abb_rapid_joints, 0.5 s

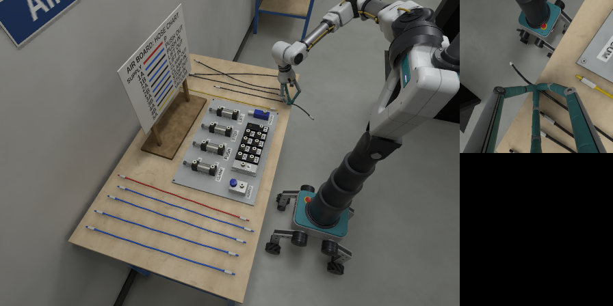R joints 57 69 -89 121 78 -81 53, 333 -336 864, -30 0 -95, 95 -1 -30, 0, tips 0 -5 199, 6 3 201, -6 3 201. Torso joints 490. Base. Camera 331 692 1841, 17 -53 -83, -95 -30 -1
MoveAbsJ [56.5,69.3,-88.6,121.1,77.7,-81.3,53.2], vmax, fine, tool0;
g_MoveTo 0.0;
Set_thumb [0.0,-5.5,199.3];
Set_index [6.4,2.7,200.5];
Set_middle [-6.2,2.6,200.6];
Set_torso [490.3];
Set_base [0.0,0.0,0.0];

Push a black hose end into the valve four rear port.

MoveAbsJ [56.4,69.3,-88.8,121.0,77.9,-81.3,53.2], vmax, fine, tool0;
g_MoveTo 19.8;
Set_thumb [0.0,-16.0,199.3];
Set_index [15.3,9.3,198.8];
Set_middle [-15.3,9.1,198.9];
Set_base [0.0,-0.1,0.0];
